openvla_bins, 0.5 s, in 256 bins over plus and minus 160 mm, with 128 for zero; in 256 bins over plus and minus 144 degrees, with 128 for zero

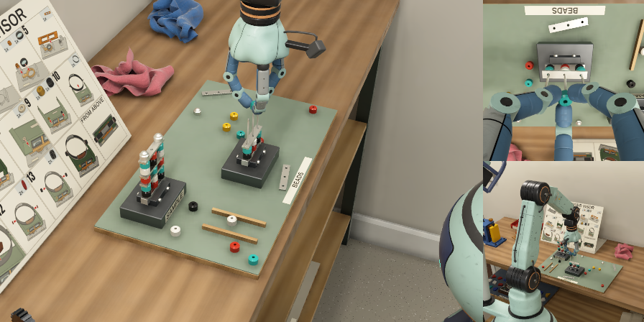R 24 -96 1197, -3 79 62, -77 38 -51, 9, tips 0 -11 146, 11 7 146, -12 7 146. Base. Camera 815, 4 -78 -62

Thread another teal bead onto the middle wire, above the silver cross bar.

128 135 133 128 128 128 0 128 128 128 128 128 128 128 128 128 128 128 128
